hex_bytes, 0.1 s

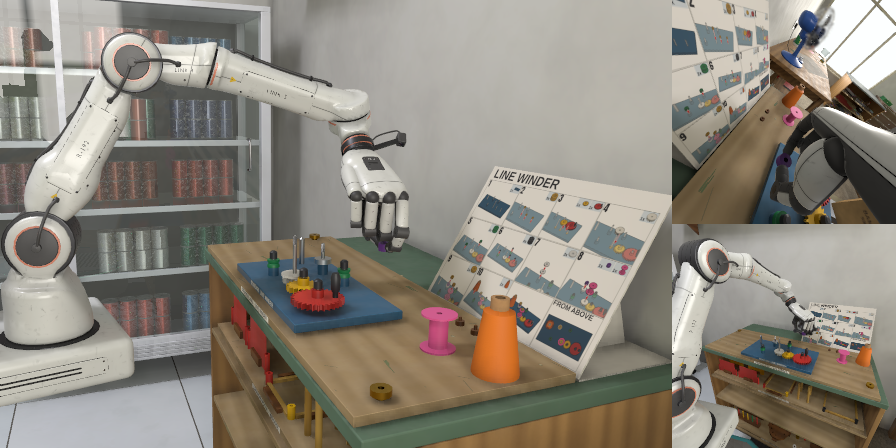R 95 274 1100, 1 100 -1, 35 -1 -94, 8, tips 24 46 154, 25 88 156, 9 63 90, -15 60 80, -31 60 72. Base. Camera 389, 0 20 98, 100 -2 0

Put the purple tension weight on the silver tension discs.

7816EF7D7800800800FFF800800800800800800800800800800800800800800800800800800
